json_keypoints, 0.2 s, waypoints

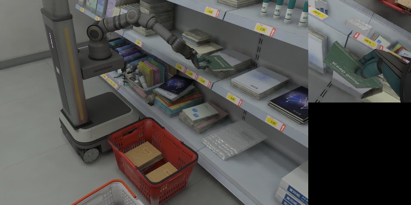R 460 -549 689, 94 -35 -6, -4 5 -100, 5, tips 12 34 104, 17 51 105, 4 52 105. Base. Camera -603 -1531 1378, 48 68 -56, 82 -58 0
{"arm": {"points": [347.6, -507.3, 695.4, 460.3, -549.9, 701.0, 459.4, -548.5, 676.4], "thumb": [12.4, 34.4, 103.8], "index": [16.8, 51.2, 105.3], "middle": [3.7, 52.2, 104.8]}, "base": [0.0, 0.0, 0.000]}

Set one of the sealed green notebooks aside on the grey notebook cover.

{"arm": {"points": [346.6, -506.7, 699.4, 459.2, -549.2, 702.9, 458.4, -548.1, 682.9], "thumb": [14.8, 53.6, 94.7], "index": [16.6, 37.5, 100.1], "middle": [3.4, 46.3, 102.6]}}
